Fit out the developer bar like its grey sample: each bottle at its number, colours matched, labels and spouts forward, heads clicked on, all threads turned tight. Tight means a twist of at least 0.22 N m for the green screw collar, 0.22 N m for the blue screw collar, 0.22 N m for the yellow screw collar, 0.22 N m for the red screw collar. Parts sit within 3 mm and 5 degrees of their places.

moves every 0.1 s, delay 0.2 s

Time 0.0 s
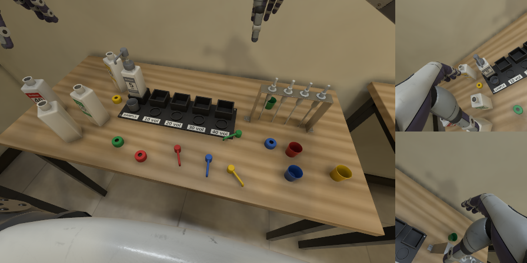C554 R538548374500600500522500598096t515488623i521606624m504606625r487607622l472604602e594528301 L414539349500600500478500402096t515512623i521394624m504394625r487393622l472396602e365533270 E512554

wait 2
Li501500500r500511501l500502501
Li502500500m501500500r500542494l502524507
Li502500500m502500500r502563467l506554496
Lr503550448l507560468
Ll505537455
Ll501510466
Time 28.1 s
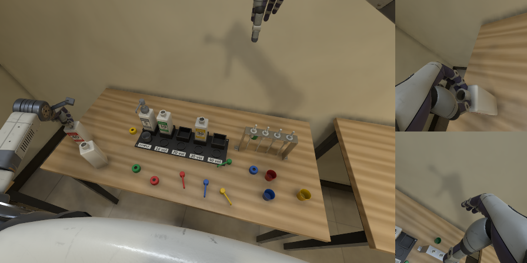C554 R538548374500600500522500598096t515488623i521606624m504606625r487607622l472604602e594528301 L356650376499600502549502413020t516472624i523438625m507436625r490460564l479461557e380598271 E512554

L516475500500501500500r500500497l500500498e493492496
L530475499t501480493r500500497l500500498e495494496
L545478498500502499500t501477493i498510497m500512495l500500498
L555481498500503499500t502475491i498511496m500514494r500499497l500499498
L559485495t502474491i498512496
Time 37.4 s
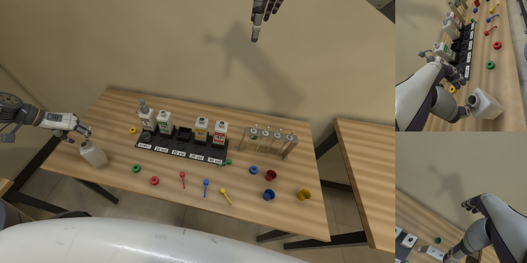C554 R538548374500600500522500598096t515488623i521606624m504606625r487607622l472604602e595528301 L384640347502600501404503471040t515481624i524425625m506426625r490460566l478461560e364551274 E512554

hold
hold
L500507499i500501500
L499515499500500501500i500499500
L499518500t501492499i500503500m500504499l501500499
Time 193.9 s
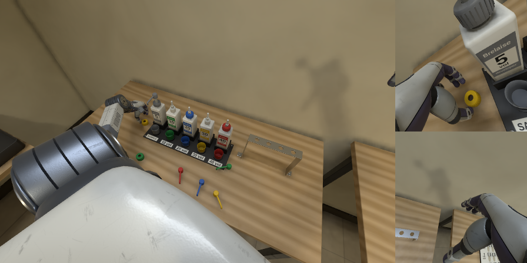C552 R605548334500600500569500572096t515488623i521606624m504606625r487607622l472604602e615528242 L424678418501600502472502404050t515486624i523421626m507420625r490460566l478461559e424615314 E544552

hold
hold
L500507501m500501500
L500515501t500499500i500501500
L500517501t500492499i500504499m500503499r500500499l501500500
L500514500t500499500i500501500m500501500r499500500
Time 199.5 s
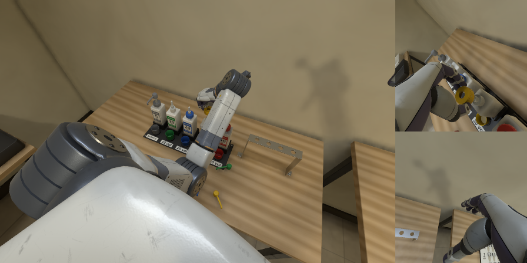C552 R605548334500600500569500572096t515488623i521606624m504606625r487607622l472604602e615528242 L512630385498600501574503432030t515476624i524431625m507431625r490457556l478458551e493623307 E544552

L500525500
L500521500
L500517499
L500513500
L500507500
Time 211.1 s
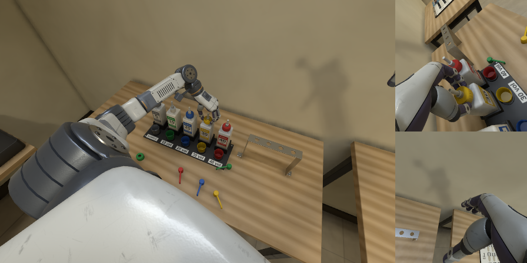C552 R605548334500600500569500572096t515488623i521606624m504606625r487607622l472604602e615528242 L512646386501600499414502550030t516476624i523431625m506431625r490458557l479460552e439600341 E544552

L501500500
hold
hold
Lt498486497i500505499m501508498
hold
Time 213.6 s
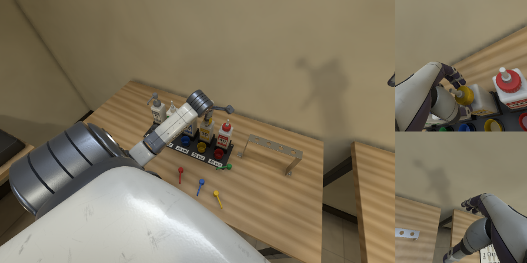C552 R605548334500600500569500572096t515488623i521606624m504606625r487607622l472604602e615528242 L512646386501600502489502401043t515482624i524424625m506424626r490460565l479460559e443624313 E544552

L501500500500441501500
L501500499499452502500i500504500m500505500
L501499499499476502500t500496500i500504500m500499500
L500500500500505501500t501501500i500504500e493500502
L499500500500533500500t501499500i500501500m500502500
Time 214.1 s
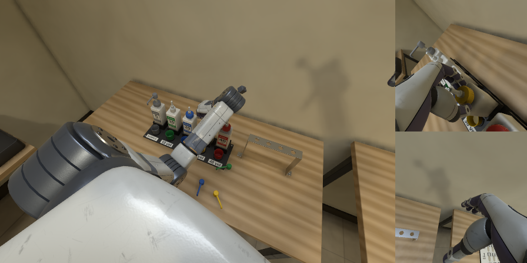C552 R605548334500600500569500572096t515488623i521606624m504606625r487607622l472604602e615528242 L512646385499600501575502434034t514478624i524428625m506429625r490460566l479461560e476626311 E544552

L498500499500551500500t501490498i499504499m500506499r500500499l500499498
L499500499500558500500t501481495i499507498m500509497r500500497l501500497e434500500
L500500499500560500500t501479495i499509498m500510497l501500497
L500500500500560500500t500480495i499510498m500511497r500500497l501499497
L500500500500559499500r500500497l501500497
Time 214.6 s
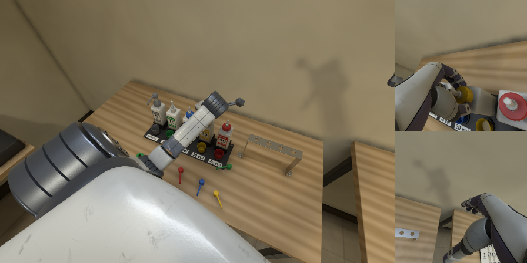C552 R605548334500600500569500572096t515488623i521606624m504606625r487607622l472604602e615528242 L512646386499600502511502401031t516476624i523431625m506430625r490460564l479461557e458628310 E544552

L500500500499559499500r500500497l500500498
L499500500499558499500m500511496r500500497l500500498
L499500501500556498500
L499500502499554498500t499480494r500499497l500499498e490470530
L500500502499553499500
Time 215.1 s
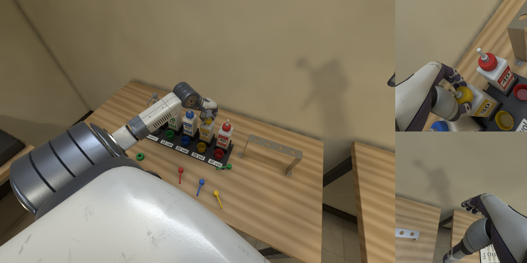C552 R605548334500600500569500572096t515488623i521606624m504606625r487607622l472604602e615528242 L512646385501600501417501444030t516476624i523431625m506430625r491460559l479460554e429613321 E544552

L501500502500554499500
L500500502500556499500i499508498r499499499l500499499
L500501501499557499500
L501501501499559499500
L502500501499555500500r500499499
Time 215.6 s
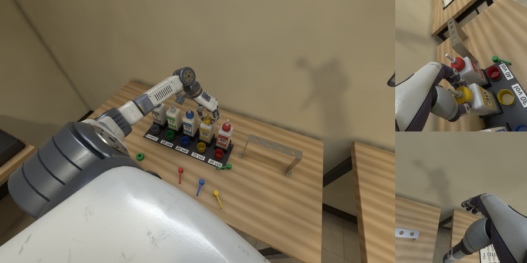C552 R605548334500600500569500572096t515488623i521606624m504606625r487607622l472604602e615528242 L512646386502600499408502539030t515476624i523432625m506430625r490459557l478459552e434601338 E544552

L502500501499535500500
L501500501500514500500
L500500500
hold
Lt498480495r500499500
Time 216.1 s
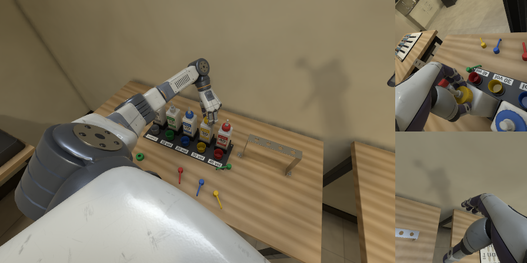C552 R605548334500600500569500572096t515488623i521606624m504606625r487607622l472604602e615528242 L512646386501600498450503586030t515476624i523432625m506430625r490458556l478459551e452596348 E544552

hold
L501500500t499485496i500506498m500508497
Lt501495499i500502500m500503499r500501500
L500501500500499500500t501501500i500499500m500499500
Lt501503500i499497500m500497500
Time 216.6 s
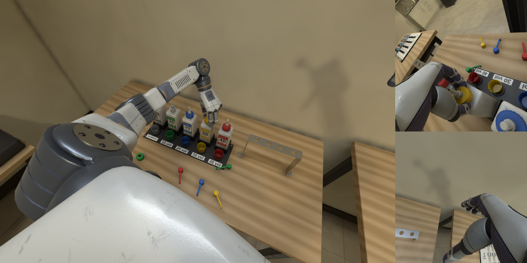C552 R605548334500600500569500572096t515488623i521606624m504606625r487607622l472604602e615528242 L512646386501600498450503586030t514476624i524432625m506430625r490457556l478459551e453596348 E544552

L499500500500495500500t501504500i500495500m500495500
L499500500500477500500
L499500500500457500500i500497500m500498500r500500501l500501501
L499500499500447500500i500498500r500500503l500500503
L499499498500445500500t500501500r500501503l500501503e454514471
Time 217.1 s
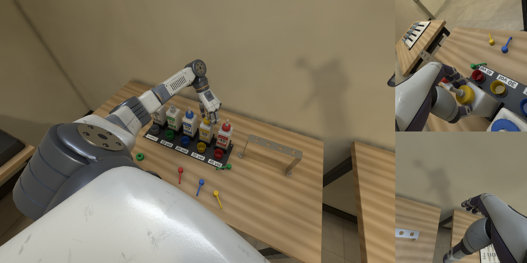C552 R605549334500600500569500572096t515488623i521606624m504606625r487607622l472604602e615528242 L512646386501600498431502572040t515481624i524426625m506424625r490458556l478459551e448597346 E544552

L500498499500446499500r500502507l501502506
L501499500500447499500e468511470
L501500499500448499500l501501504e485522466
L501500499501447500500r500500502e500530464
L501500499501447500500r500500502
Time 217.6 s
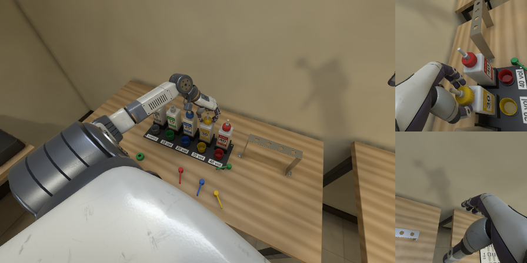C552 R605548334500600500569500572096t515488623i521606624m504606625r487607622l472604602e615528242 L512646386502600500402502480042t515482624i524425625m506424625r490460564l479461558e427604332 E544552

L501500500500446500500e528534470
L501500500500445500500
L501500500500444501500
L501500500500444502500
L502500500500445501500
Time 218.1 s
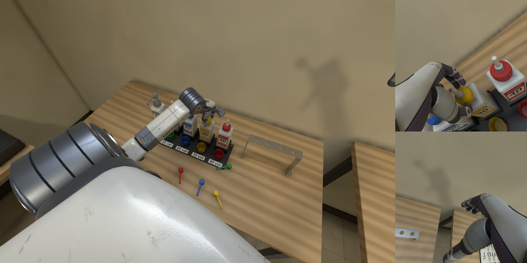C552 R605548334500600500569500572096t515488623i521606624m504606625r487607622l472604602e615528242 L512646385502600502463503407042t515482624i524425625m506424625r490460566l479461559e436621314 E544552

L502500500500445501500
L502501499499445502500t500497500i500503500m500504500e560498506
L502500499499446502500t500496500i500504500m500505500
L501499501500448501500t500496500i500504500m500505500
L502500500499463501500t500496500i500504500m500505500e548489502
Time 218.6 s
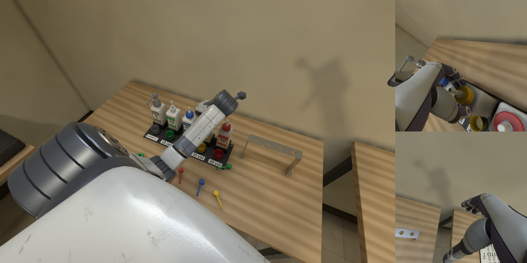C552 R605548334500600500569500572096t515488623i521606624m504606625r487607622l472604602e615528242 L512646386499600502561502421039t515480624i524426625m506427625r490460566l479461559e468628310 E544552

Lt500501500i500504500m500504500
L501500498499514501500t501492499m500504499r500500499
L500500499500539500500t503477494i499509498m500509496r500500497l500499498
L499501499500552500500t504464488i498515496m500514494l500500497
L499501499500555500500t503466487i498517495m500515494r500500497l501500497e440508495
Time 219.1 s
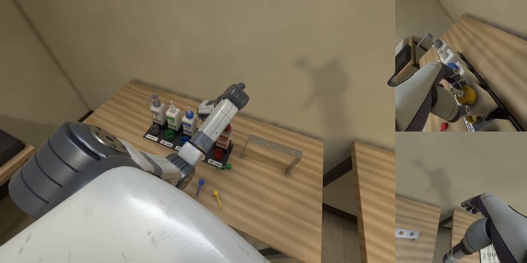C552 R605548334500600500569500572096t515488623i521606624m504606625r487607622l472604602e614528242 L512646386498600501578502438032t515478624i524430625m506432625r490460566l479461559e483625311 E544552

L500501500500556500500t503465487i498520494m499517493r500500497l501499498
L501500500500556500500r500500497l501499498
L500501500500556499500t502467488m500516494r500500497l500500498
L500501500500556499500t502470489i497517495m500514495r500500497l500500498
L500501500499555499500t502473491i497515496m500511496l500500498
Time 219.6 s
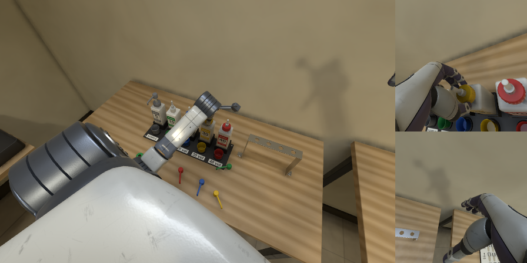C552 R605548334500600500569500572096t515488623i521606624m504606625r487607622l472604602e615528242 L512646385499600502488502401028t516475624i525430625m505433625r491460561l479460555e453628309 E544552

L499501501499556499500t501477493i497513496m500510496r499499498l500499498
L499501501499556499500t501479494i498513497m500509497
L499501501499555499500t501480495i498512497r500499499l500499499e486468534
L500501502499555499500r500499499l500499499
L500501502499555499500t501479494i498513497
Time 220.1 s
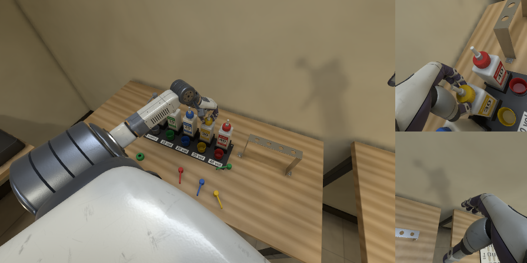C552 R605548334500600500569500572096t515488623i521606624m504606625r487607622l472604602e615528242 L512646385501600501408501460029t515476624i524430625m506433625r490460558l479459552e428612323 E544552

L500501501499556499500t501476493m501510497r500499499
L500501501500555499500t501475492i499514496m501511496r500499499
L501500501500539499500t501473491i498516495r500498499
Lt498473491m500511496
L499500499500504500500t494472490
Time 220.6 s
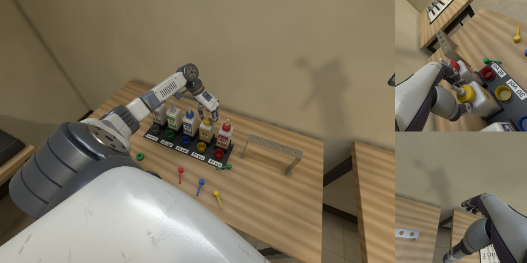C552 R605548334500600500569500572096t515488623i521606624m504606625r487607622l472604602e615528242 L512646386502600498417503555029t520476624i523430625m506434625r490458556l478459551e439601340 E544552

Lt493471490i499517495
hold
Lt492472490
L500500500500502500500t491473491
L500500500500515500500t491474492i499516496m500509497
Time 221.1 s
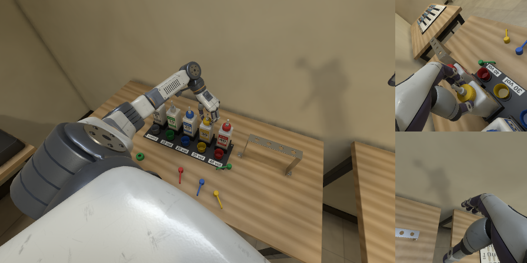C552 R605548334500600500569500572096t515488623i521606624m504606625r487607622l472604602e615528242 L512646386502600498421503561028t521475624i523429625m506434625r490457556l478459551e443600342 E544552

L500500500500528500500t491475492
L500500500500522500500t490476492i500515496m500508497
L500500500500510500500t488477492m501507497
Lt487478493i500515496m501506498
Lm501505498
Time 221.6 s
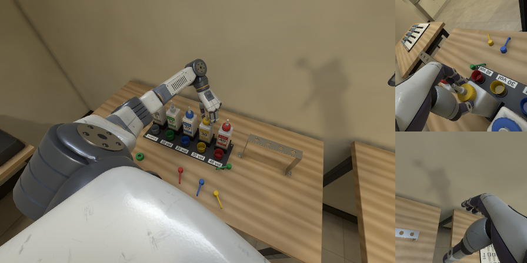C552 R605548334500600500569500572096t515488623i521606624m504606625r487607622l472604602e614528242 L512646386502600498439503579028t521475624i523429626m505435625r490457556l478459551e449598346 E544552

Lt487478493
Lt500482495i499516497m500505499
Lt507491499i499510498m500502500
Lt504500500i500503499m500500501
Lt500504501i500498500m500498500
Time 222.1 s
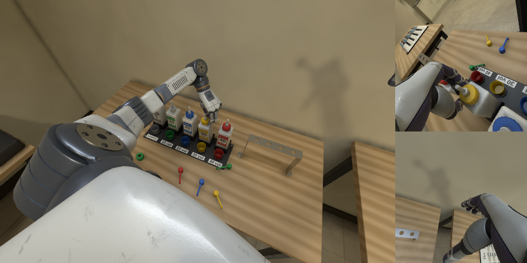C552 R605548334500600500569500572096t515488623i521606624m504606625r487607622l472604602e615528242 L512646386502600498441503581010t504463620i524434625m506441623r490457556l478459551e450598346 E544552

Lt500505501i500496500m500496500
Lt500507501i499494500m500494500
Lt504516502i500488500m500486501r500501502l500501501
Lt509524502i500487500m500482501r500503503l501503503
Lt509518502i500492500m500486501r500501505l500502505
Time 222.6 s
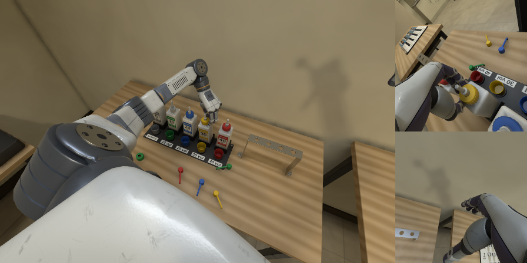C552 R605548334500600500569500572096t515488623i521606624m504606625r487607622l472604602e615528242 L512646386502600498441503581022t504470622i524429625m506436623r490457556l478459551e451598346 E544552

Lt506508501m500492501r500501503l500501503
Lt503501501r500500502l500500502
Lr500500502l501500502
Lr500500502
Lt501500500i500499500r500500502l500500502
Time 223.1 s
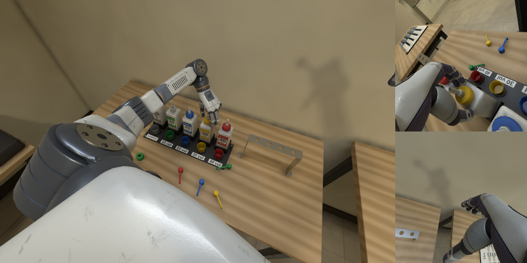C552 R605548334500600500569500572096t515488623i521606624m504606625r487607622l472604602e615528242 L512646386502600498441503581055t514489624i524419625m507418625r490459561l479461556e450598346 E544552

Lr500500502l500500502
hold
Lr500500502l500500502
Ll500500501
Lt500499500i500501501r500501502
L500500500500492500500
L500500500500479500500i500501500m500501500
L499501499500466500500t500495500i500502500m500502500r499500500
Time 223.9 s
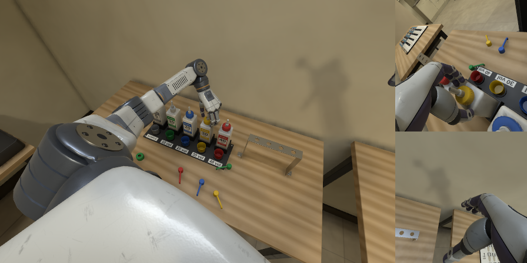C552 R605548334500600500569500572096t515488623i521606624m504606625r487607622l472604602e615528242 L512646386502600498441503581056t515489624i524418625m507418625r490459566l478461560e450598346 E544552

L498501499500456500500t501484498i499507499m500508499r500500498l500499498
L499500499500451500500t500494500i500503500m500503500r500500499l501500500e461513472
L499499499500450500500t501483497i499511499m499510498r500499498l501500498
L500499499500458499500t500505500i501500500m500499500r500500501l500500501
L501499500501467499500t500503501i500501500m500500501l500500501
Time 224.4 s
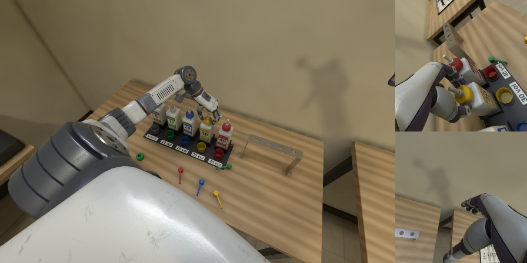C552 R605548334500600500569500572096t515488623i521606624m504606625r487607622l472604602e615528242 L512646385502600499404502528039t515478624i523423625m507424625r490460565l479461559e435603336 E544552

L501500501501480500500t501495500i500503500m500503500r500500501l500500501
L500501500500492500500t502476494i499512498m500512497r500499498l500500498
Lt504463486i498519495m499518494r500500497l501500497
Lt503468487r500500497
L500500500500500500500t502475492i498515497m500514496r500500497l501499497
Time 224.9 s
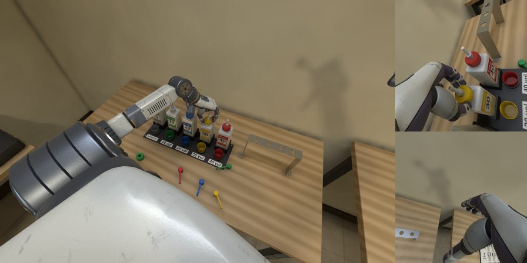C552 R605548334500600500569500572096t515488623i521606624m504606625r487607622l472604602e615528242 L512646386503600501403503477032t515474624i524428625m506428625r490460565l479461559e426606329 E544552

Lr500500497
Lr500500497l500500498
Lr500500497l500500498
hold
L500501500500513500500t502474491m500512496r500499497l500499498
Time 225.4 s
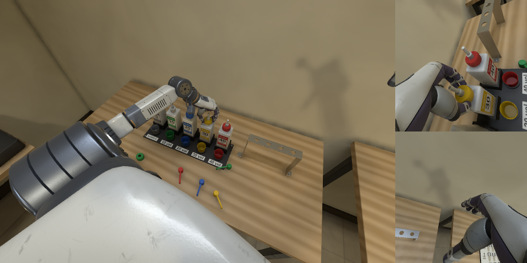C552 R605548334500600500569500572096t515488623i521606624m504606625r487607622l472604602e615528242 L512646386503600501403503477030t515474624i524429625m506429625r490460560l479460554e426606328 E544552

L500501500500532500500e515493517
L500500501500532500500t502472490i499515496m500513495
L501500500499517500500t498468488i499517495m500514495r499499499l500499499
Lt495464485i499519494m500514495
L500500498500501500500t493463484i499520494m500514495r499499499
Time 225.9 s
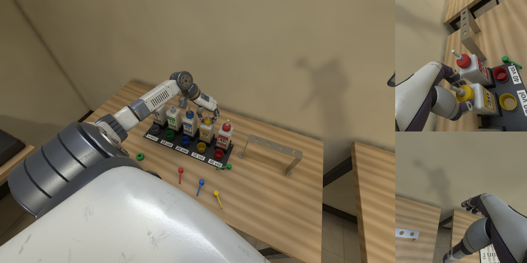C552 R605548334500600500569500572096t515488623i521606624m504606625r487607622l472604602e615528242 L512646386503600500401503512029t523474624i523429625m506431624r491459557l479459552e430604333 E544552

Lt492463484r500498499
hold
Lt491464484
L500501500500506500500t490466485i499519494m501513495
L500501500500520500500t489467487i499518495m501512496
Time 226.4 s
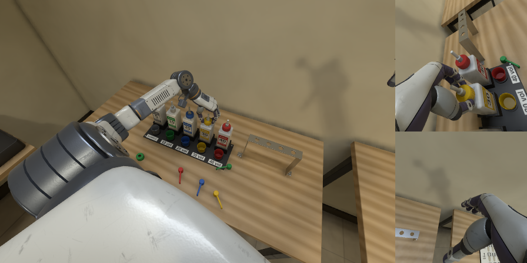C552 R605548334500600500569500572096t515488623i521606624m504606625r487607622l472604602e615528242 L512646385503600499401503513028t523474624i523429625m505432624r490457556l478458551e431604334 E544552

L500500499500526500500t487468487i499518495
L501500499500517500500
Lt483470488i499517495m501509496
Lt483470488m501509497
L499500498t488472489m501508497
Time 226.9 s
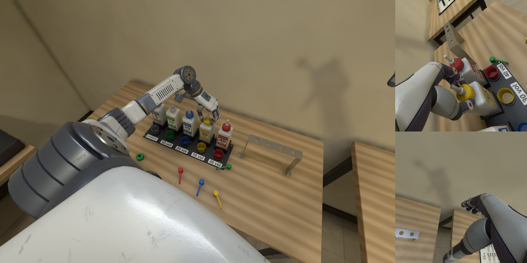C552 R605549334500600500569500572096t515488623i521606624m504606625r487607622l472604602e615528241 L512646385502600499407503537028t522474624i523428625m506433624r490457556l478458551e436602338 E544552

Lt494483495i500511498m500505498
Lt500497500i500502500m500501500
Lt501502500i500498500m500498500
Lt500503500i500496500m500496500
Lt499509499i500492500m500491500r500501501l500501501
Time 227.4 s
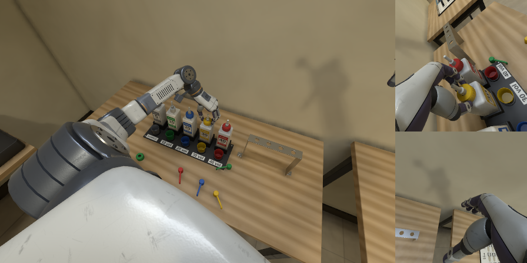C552 R605548334500600500569500572096t515488623i521606624m504606625r487607622l472604602e615528242 L512646386503600499407503538031t519475624i523427626m505432624r490457556l478458551e436602338 E544552

Lt497515500i500488500m501485501r500501502
Lt497511500i500494500m501490501r500502506l501502505
Lt497505500i500499499r500501504l501501504
Li500502500r500501507l501502504
L500500500r500501505l501501503
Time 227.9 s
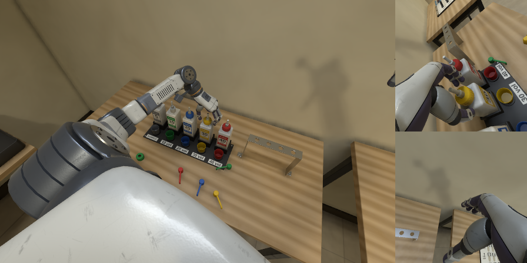C552 R605548334500600500569500572096t515488623i521606624m504606625r487607622l472604602e615528242 L512646385502600499408503538057t516489624i523416626m506418625r490459560l479460554e436602338 E544552

Lr500501503
Lr500500502
Ll500500501
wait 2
L500500500500489500500t500497500i500501500m500501500l500499501
L500500500500478500500t500488499i500505499m500505499r500500498l500499499
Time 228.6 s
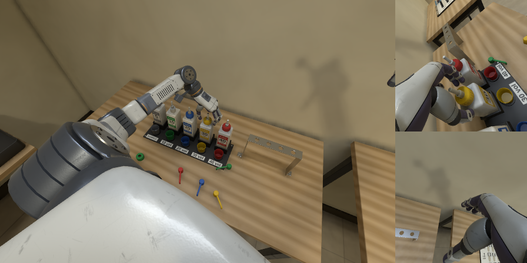C552 R605548334500600500569500572096t515488623i521606624m504606625r487607622l472604602e615528242 L512646385502600499408503538057t515489624i523418626m506418625r490459566l479462559e436602338 E544552

L499500500500470500500t500494500i500503500m500503500r500500499l500499500
L499500500500466500500t501483498i500509499m500509499r500500498l500500498
L499500499500470500500t500498500i500502500m500501500r500500501l500500501
L500500500500478500500t500489498i500507499m500506499r500500499l500500499
L501500501500488500500t501479494i499513498m499512497r500500497l500499498
